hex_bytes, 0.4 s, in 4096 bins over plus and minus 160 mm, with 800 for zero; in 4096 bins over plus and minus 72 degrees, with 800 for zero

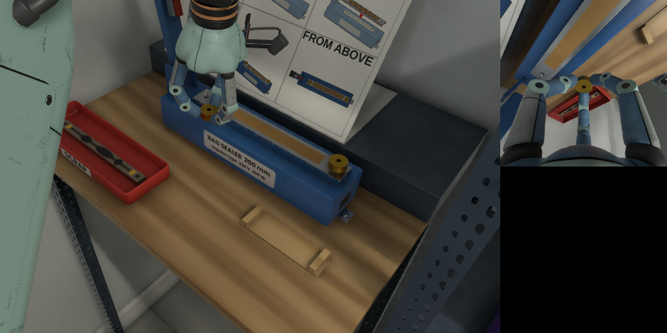R -46 401 534, -7 100 5, -40 2 -92, 22, tips 0 -19 145, 17 10 146, -16 9 146. Base. Camera 517, 3 70 72, 100 -4 0

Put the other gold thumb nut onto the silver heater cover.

6445078178068067E3F32800800800800800800800800800800800800
